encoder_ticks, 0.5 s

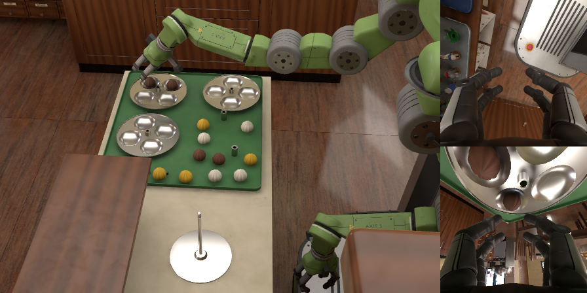R joints 5 39 29 36 143 84 88, 788 -319 894, 51 -26 -82, 45 89 0, 36, tips 18 -27 146, 18 26 146, -18 25 146, -18 -25 146. L joints -4 -49 30 91 25 -85 49, 213 187 560, 0 0 -100, -94 -34 0, 39, tips 18 27 147, 18 -27 147, -18 -27 147, -18 27 147. Torso joints 635. Base. Camera 397 997 1889, 8 -70 -71, -99 -12 1
2110,2491,2381,2457,3670,3009,3045,36,18,-27,146,18,26,146,-18,25,146,-18,-25,146,1998,1491,2390,3082,2330,1076,2605,39,18,27,147,18,-27,147,-18,-27,147,-18,27,147,635,0,0,2048

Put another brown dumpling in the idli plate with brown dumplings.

2027,2308,2538,2579,3570,3159,3037,41,18,-28,146,18,28,146,-18,28,146,-18,-28,146,1998,1496,2383,3085,2330,1077,2604,39,18,28,147,18,-28,147,-18,-28,147,-18,28,147,636,0,0,2048
